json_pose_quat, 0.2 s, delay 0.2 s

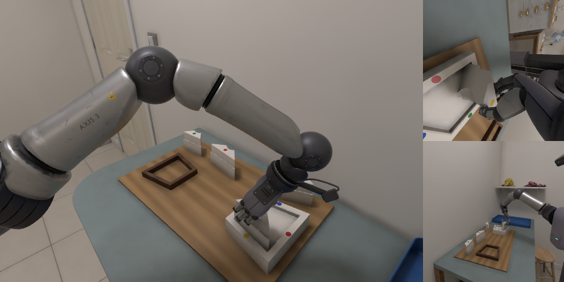R 371 -438 109, 43 39 -81, -88 38 -28, 32, tips 12 15 104, 18 60 105, 4 58 105, -11 55 102. Base. Camera -15 -583 531, 73 46 -50, 51 -86 -5
{"arm": {"position": [0.371, -0.438, 0.109], "rotation": [0.305, -0.556, 0.773, 0.036], "gripper": 0.032, "thumb": [0.012, 0.015, 0.104], "index": [0.018, 0.060, 0.105], "middle": [0.004, 0.058, 0.105], "ring": [-0.011, 0.055, 0.102]}, "base": [0.000, 0.000, 0.000]}

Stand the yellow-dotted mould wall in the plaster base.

{"arm": {"position": [0.372, -0.437, 0.128], "gripper": 0.050, "thumb": [0.012, 0.007, 0.104], "index": [0.019, 0.069, 0.105], "middle": [0.004, 0.069, 0.105], "ring": [-0.011, 0.070, 0.102]}}
